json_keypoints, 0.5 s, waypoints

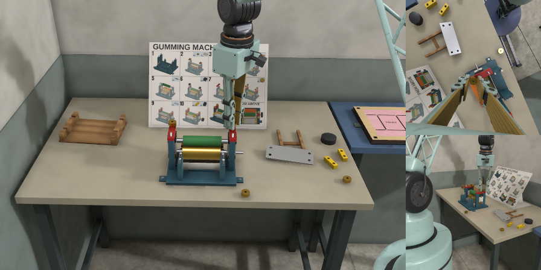R 396 -574 977, 0 0 -100, 56 83 0, 23. Base. Camera 468 509 1627, 1 -84 -55, -100 -2 1
{"arm": {"points": [395.9, -574.0, 1097.3, 384.0, -592.2, 977.3, 408.2, -556.2, 977.3]}, "base": [0.0, 0.0, 0.000]}

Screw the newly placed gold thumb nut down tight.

{"arm": {"points": [396.1, -574.2, 1097.4, 389.1, -602.6, 977.4, 403.0, -545.9, 977.4]}, "base": [-0.1, -0.1, 0.000]}
